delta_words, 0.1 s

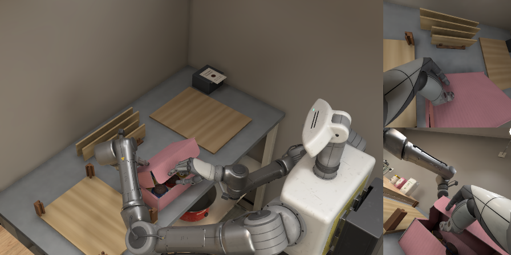R -13 1363 1225, -82 57 9, -57 -82 6, 20, tips 14 26 134, 16 77 135, 7 47 80, -11 44 72. L -139 1363 1295, 82 52 23, 56 -66 -50, 10, tips 15 -32 134, 17 -70 136, 7 -47 80, -11 -43 71. Base. Camera 1501, 2 67 74, 100 -4 0

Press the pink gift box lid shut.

R down 20 away 1 tipaway 0 close 2t500499500i500496500m500500500r500500500 L right 4 down 5 near 4 tipaway 3 tipleft 3 open 1t500500500i500500500m500500500r500500500
